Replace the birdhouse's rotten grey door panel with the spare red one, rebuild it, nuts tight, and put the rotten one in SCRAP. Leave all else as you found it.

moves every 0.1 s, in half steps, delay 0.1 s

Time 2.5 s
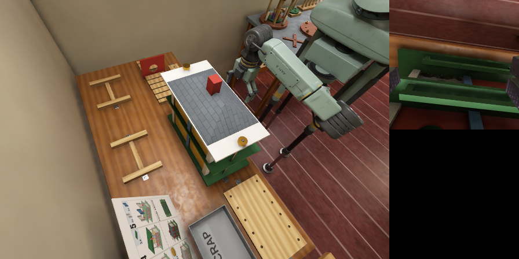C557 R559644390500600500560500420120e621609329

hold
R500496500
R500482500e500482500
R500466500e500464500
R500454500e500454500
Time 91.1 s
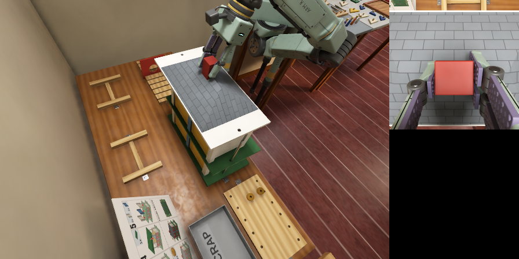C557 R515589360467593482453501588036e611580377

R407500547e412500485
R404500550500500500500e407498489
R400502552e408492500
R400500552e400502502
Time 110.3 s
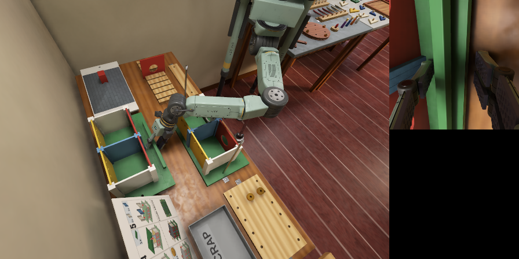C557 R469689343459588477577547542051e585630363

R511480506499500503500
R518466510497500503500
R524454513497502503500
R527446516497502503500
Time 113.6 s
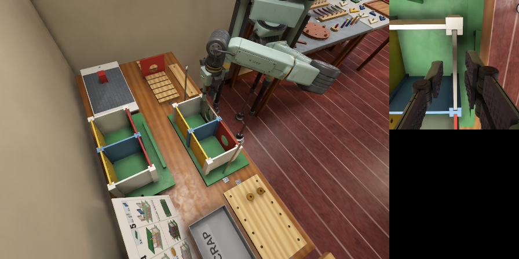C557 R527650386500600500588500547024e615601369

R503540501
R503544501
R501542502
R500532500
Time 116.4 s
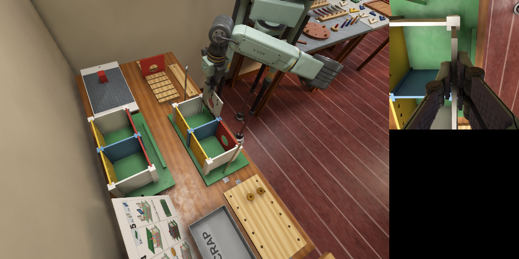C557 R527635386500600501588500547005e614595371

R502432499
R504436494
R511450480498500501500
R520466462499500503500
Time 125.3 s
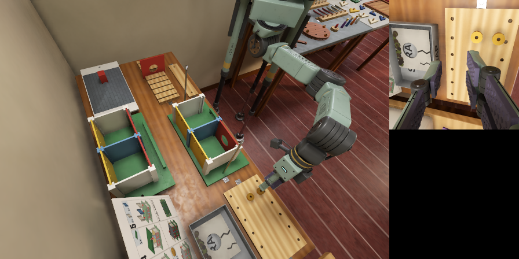C557 R572639293480597486583525550030e631610373

R494444593515480493500
R479450595514478492500e520452524
R471456596514476492500e514440526
R469460595512476492500e505444522
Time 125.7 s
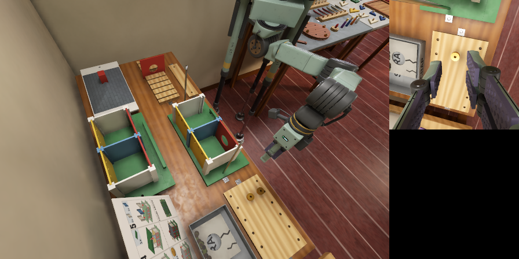C557 R569628313487599492575515565030e636600378

R467460596511474491500e499454518
R466460594511474491500
R463462598509474491500
R461468597507476492500
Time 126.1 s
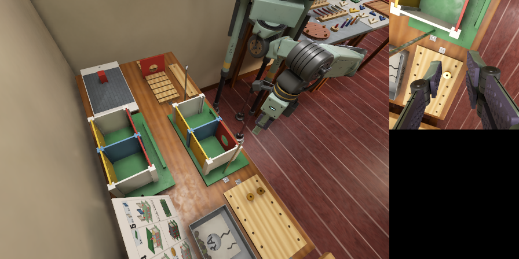C557 R562620334495600496562506579030e636590382

R457472599507476492500e484470507
R452480597506476495500e481476502
R447488596505478498500e480472505
R444494595504478498500
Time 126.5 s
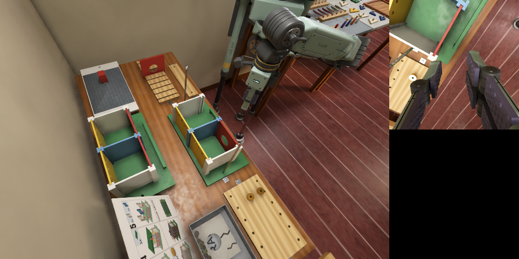C557 R553616352499600499549501587030e634585384

R444498594502480499500
R441500593503480501500e470486492
R441502593503480501500e460506474
R441502593503480501500e450514468
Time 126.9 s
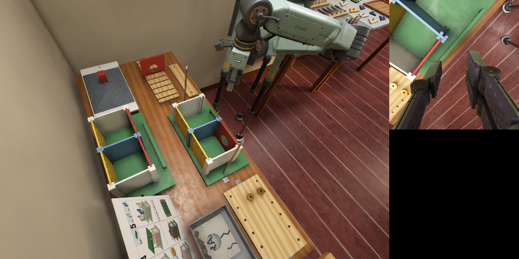C557 R541615373500600499534500594031e628579384

R441502593501480502500e445504475
R442502590501482502500e438498480
R443502592503482501500e429498479
R441502593503480501500e418502478
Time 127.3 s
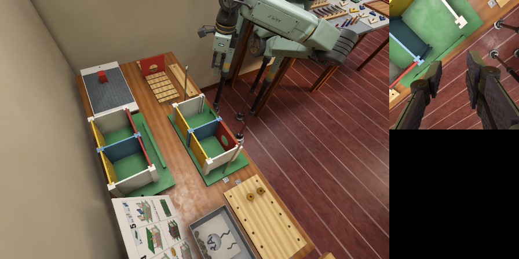C557 R527616396500600500519500598030e612580378

R441502593501480502500e410504481
R443502592501480502500e407500489
R443502592500480500500e397506492
R441504588500480500500e390514495
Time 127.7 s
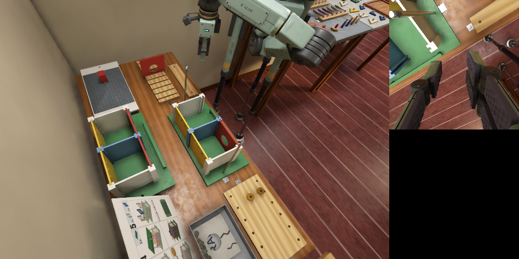C557 R516616414500600499505501600030e597580376

R438506587503480501500e396502508
R435510584503480501500e396502517
R430514578501480502500e391514521
R423522572501480502500e390518528
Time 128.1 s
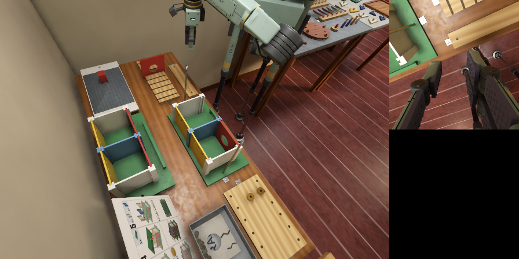C557 R503618433500600500490500600030e573580377

R420526565501480502500e405510537
R417530559501480502500e403524537
R414534552501480502500e409526541
R410538549501480502500e422514546
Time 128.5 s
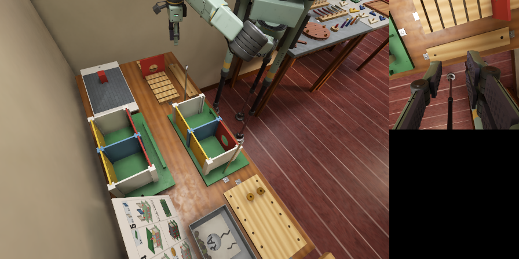C557 R485624447501600500475500597030e550584385

R410538549501480502500e427510553
R411536547501480502500
R411538545499480503500
R425542538499484503500
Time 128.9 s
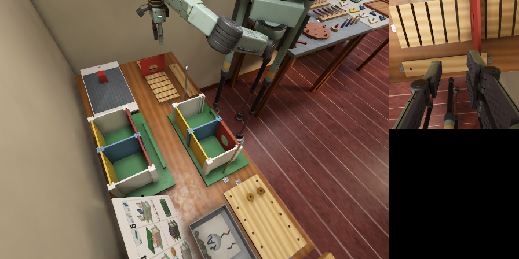C557 R466632458501600500461500592030e533587397

R442550531501488502500
R463562515502492504500
R482566504
R493554499501498502500
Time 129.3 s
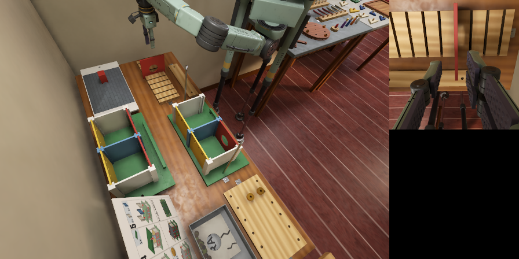C557 R455646465500600500453500589030e523594406

R499532498
R499514498
hold
hold
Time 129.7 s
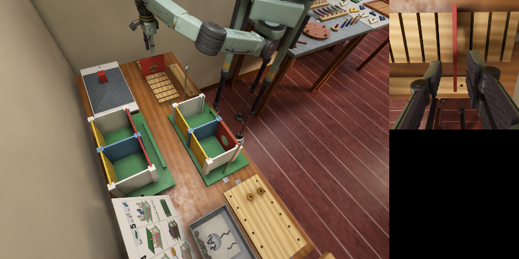C557 R454650465500600500453500588030e522596405

hold
R500510500
R498522501
R498540501
R498554501498500501488
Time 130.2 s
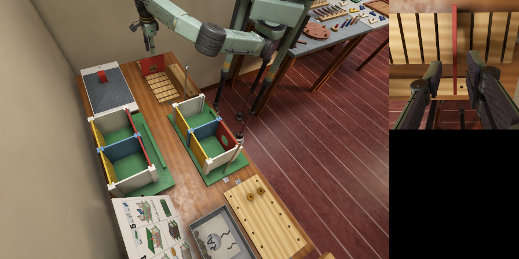C557 R454652465500600500453500588031e522597405

R498560501
R500556500
R500542500
R500528500
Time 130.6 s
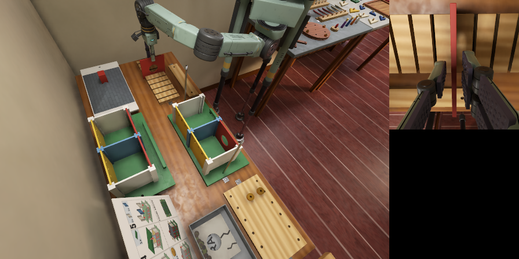C557 R454664465500600500453500588018e521602404

R500512500
hold
R500500500
R500500500500500500482
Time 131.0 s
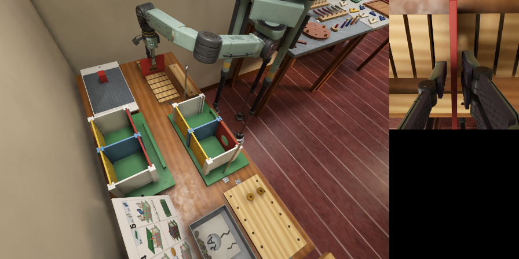C557 R454668465500600500453500588018e520604403

hold
hold
hold
hold
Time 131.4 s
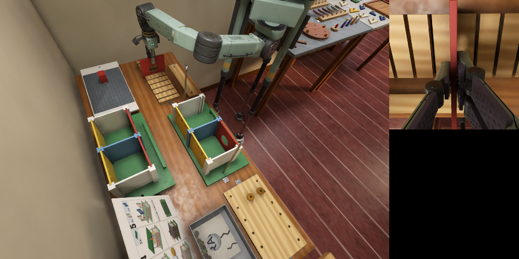C557 R454668465500600500453500588006e520604403

hold
hold
hold
hold
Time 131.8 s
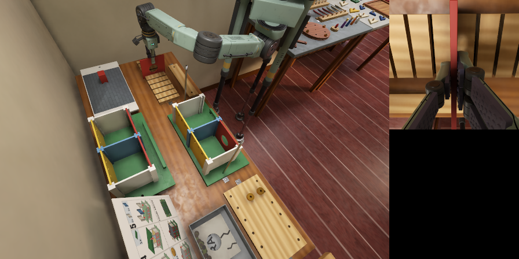C557 R454668465500600500453500588005e520604403

hold
R500488500
R500474500
R500450500
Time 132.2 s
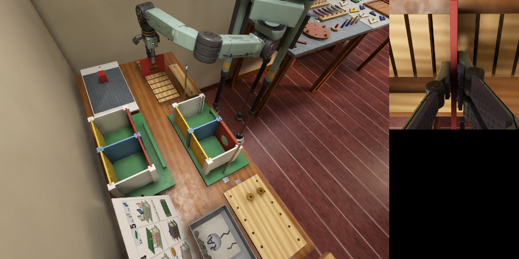C557 R454667465500600500452500588005e520603403

R502426499500504500500
R513410494500508500500
R526406486500512500500
R546414475502522499500
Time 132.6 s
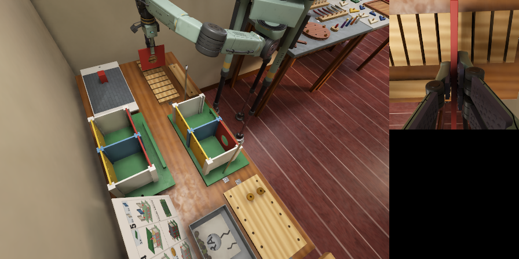C557 R457647463499600500458500591005e524594403

R562432467502532499500e545480458
R571450463500536500500
R574466460499536498500
R577474461501538497500
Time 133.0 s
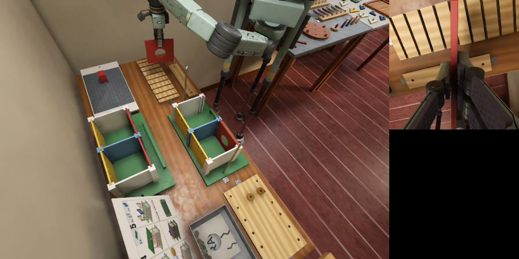C557 R471635455498600501482499598005e536590393

R576476459502538499500
R576476459500538500500
R574476460500538500500
R573476458502538499500e555520457
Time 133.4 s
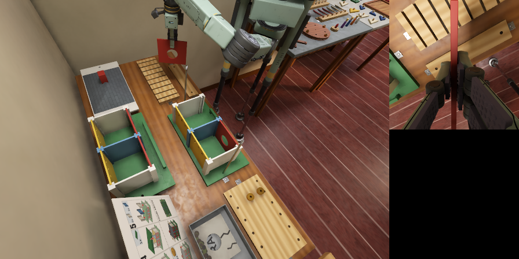C557 R486630448498600501507499600005e546590384

R569480453501538497500e553526461
R564482447499538498500e562518463
R562484443500538500500e577502467
R556486439500536500500e582498472
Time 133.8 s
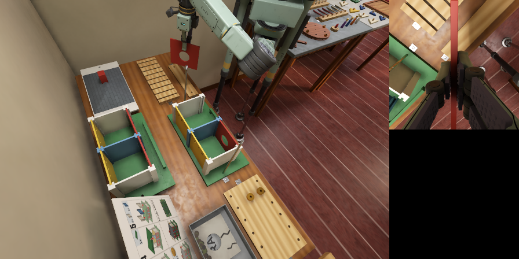C557 R500626437498600502535499594005e559594375

R551488433500538500500e585500475
R544492427500538500500e586500481
R541494426500538500500e584500486
R540494423500538500500e584498492
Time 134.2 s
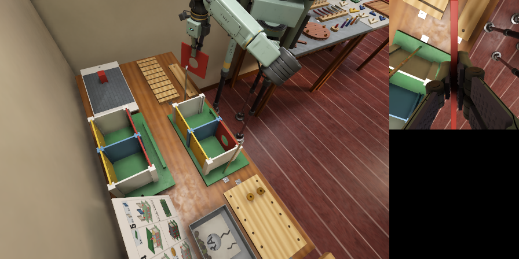C557 R512623420498600503563499578005e583594369

R538496419501538502500e584498497
R537496417499538503500e581500500
R537496417498536501500e575496506
R542496409498532501500e580492512
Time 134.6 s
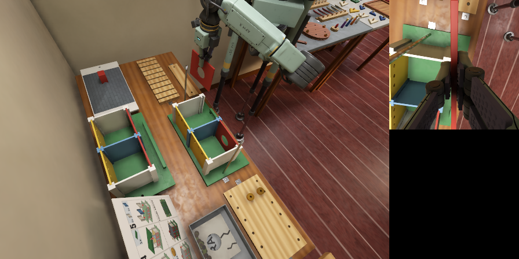C557 R519623404497600504580500560005e596595368

R542498409498522501500e575492514
R540500414500514500500e566486519
R534502425e551490516
R523518448e534506507
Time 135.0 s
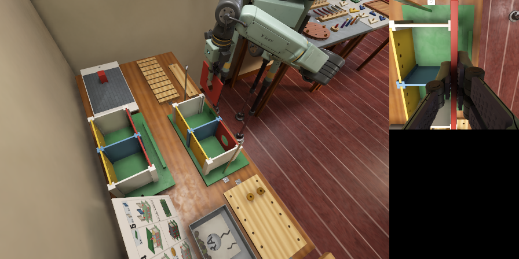C557 R529622383497600505588500547005e615593372

R513532470e519518498
R503534488
R501526497498500501500
R500514500
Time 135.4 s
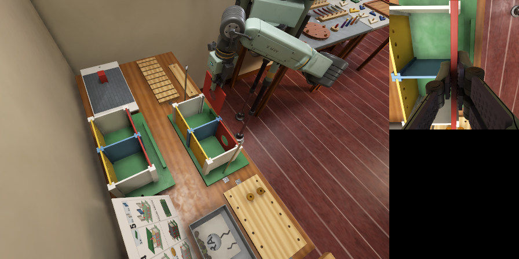C557 R531628379497600505588500547005e618596372

R500504500
hold
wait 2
R501504502
R501508502
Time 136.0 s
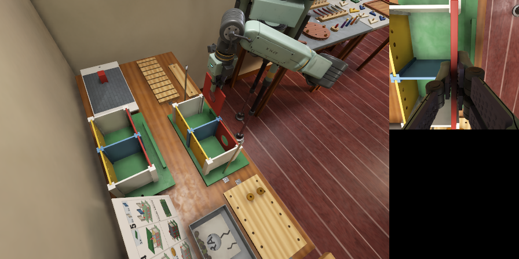C557 R531630379497600504588501547005e618597371

R500512500
R500512500
R500510500
R501506497
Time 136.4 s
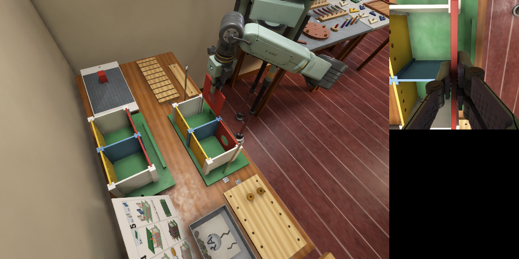C557 R531632379497600504588501547005e619598371

R503506497
R500508500499500498500
R499510503497500497500
R497508503495500498500
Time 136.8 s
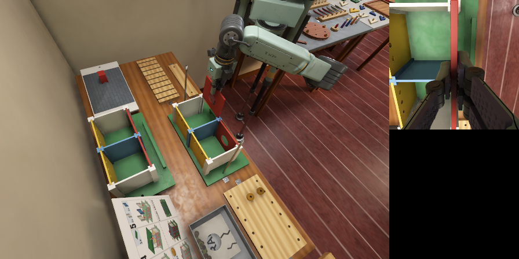C557 R531634379498600504588500547005e619598371

R497508503495500498500
R497510503
R499510503
R499506503500500500500
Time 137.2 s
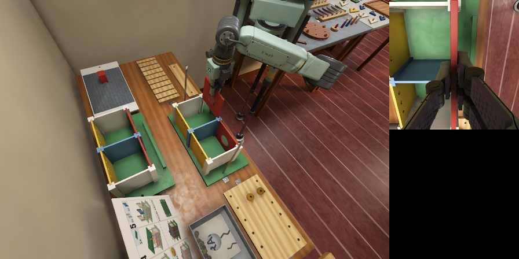C557 R530636380500600501588500547005e618598371

hold
hold
hold
R500510500
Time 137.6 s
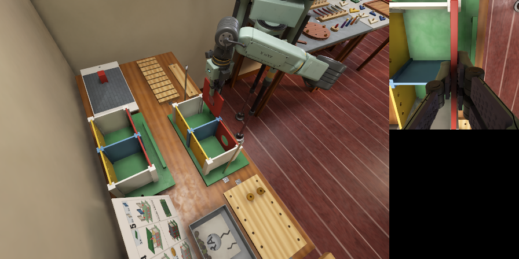C557 R530637380500600501588500547005e618598371

R500524500
R500544500
R500558500
R500566500
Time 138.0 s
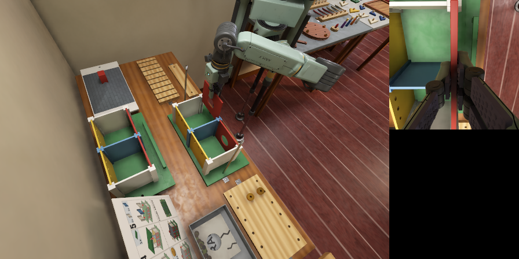C557 R530644380500600501588500548005e619602370

R500568500
R500568500
R500562500
R500548500
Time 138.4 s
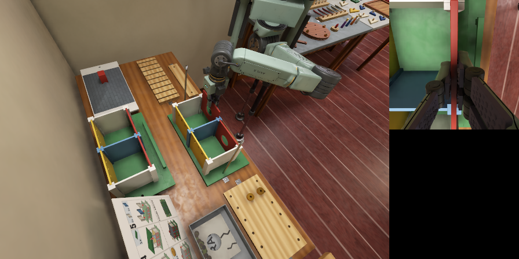C557 R530657380500600501588500548005e620608369

R500532500
R500520500
R500514500
R500508500
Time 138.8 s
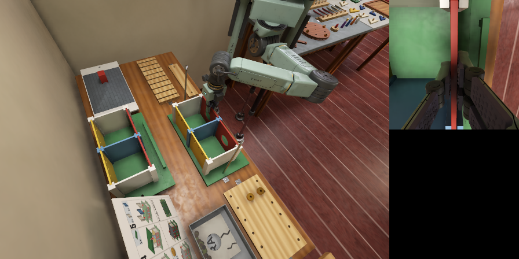C557 R530665380500600501588500548005e620611368

R500504500500500500520
hold
hold
hold
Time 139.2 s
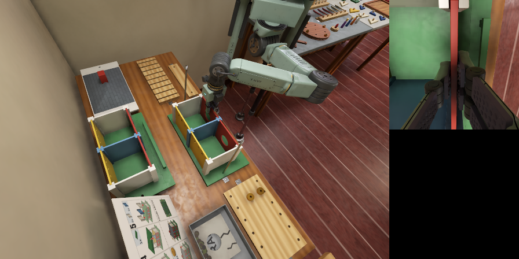C557 R530666380499600501588500548010e620612368

hold
hold
hold
hold
R500488500
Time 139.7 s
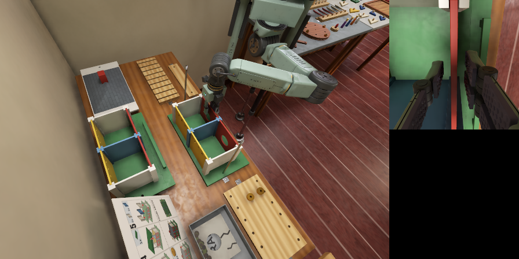C557 R530666380499600501588500547026e620612368

R500474500
R500450500
R499430498498502501500
R494418496495502504500
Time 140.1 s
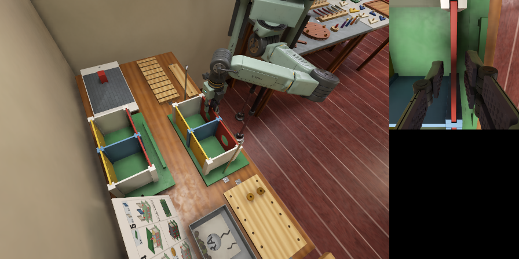C557 R530658380499600501588500547026e620607369

R485418491493500510500
R469436481492500512500
R450460468493500514524
R427480454493500514500
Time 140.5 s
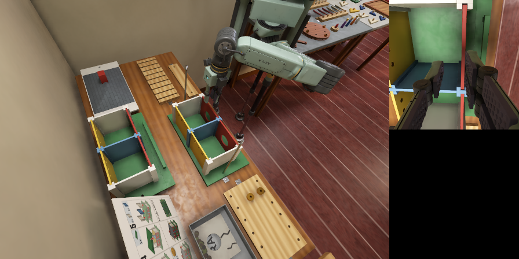C557 R526642377492600495588509547026e617601370

R414494447491500515500
R408500443490500516500
R408502443490500516500
R406510442490500518500
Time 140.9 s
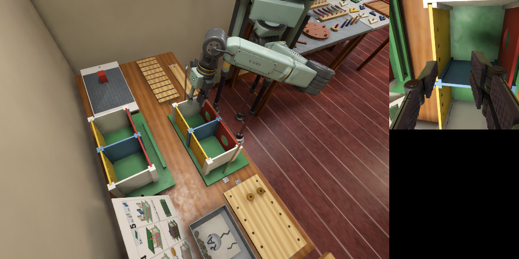C557 R507640365481598490586521546049e605602367

R408524443489500518500
R417546448488500521500
R427568456488500521500
R445586466489500520500
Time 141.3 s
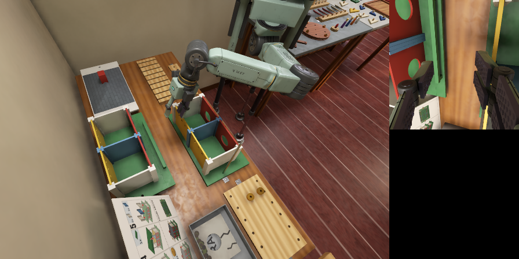C557 R490646355470594484583534544050e597606365

R459596477489500518500
R471590485490500516500e510568493
R478578490493500514500e509560496
R486558493496500511500
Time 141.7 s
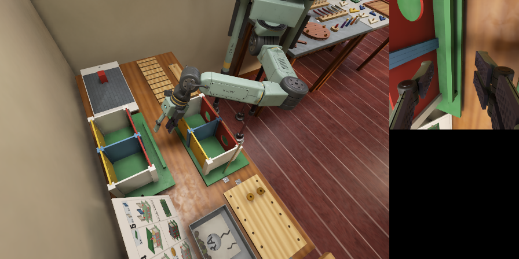C557 R480664349459588477578547541050e595619363

R491536495496500506500
R495514498
hold
hold
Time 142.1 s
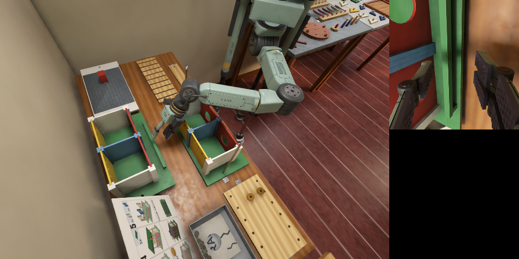C557 R478673348454585475575552540050e596625363

hold
R497510497
R490520493
R482534490
R477542488
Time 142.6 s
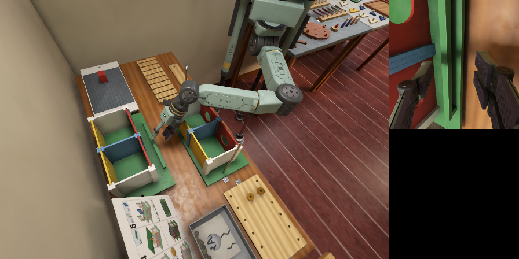C557 R477675347454585475575552540050e595626363

R476548485
R476546485
R482536490
R489524494
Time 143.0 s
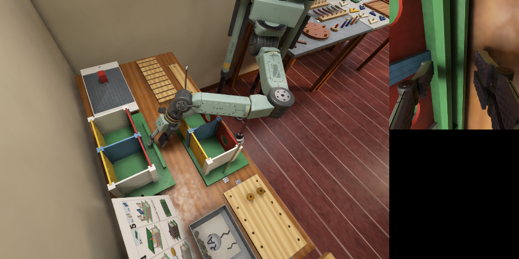C557 R471686344455586475576552540050e589632363

R494512496
hold
hold
R500498500501502502460
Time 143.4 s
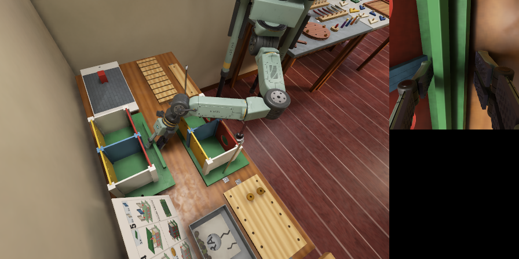C557 R470688343454585475575552540050e588632363

R500500500500502500460
R500500500500500500460
R500500500500500500460
R502500499500500500463
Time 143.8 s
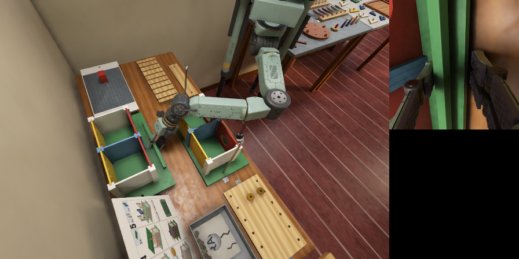C557 R469688343454585475575552540036e588632363

hold
hold
hold
hold
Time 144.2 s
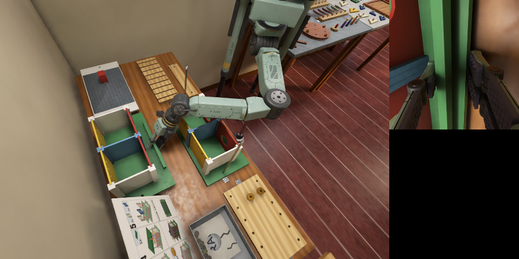C557 R469688343455586476576552540035e588632363

hold
hold
hold
R500492500
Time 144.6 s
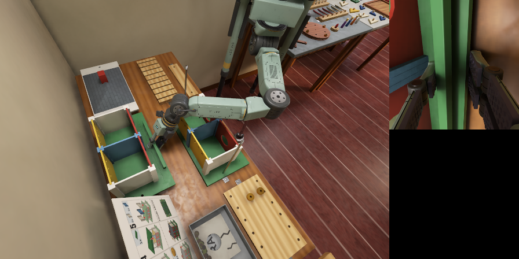C557 R470688343455586476576551541035e587632363

R500482500
R500460500
R497436499
R497418499
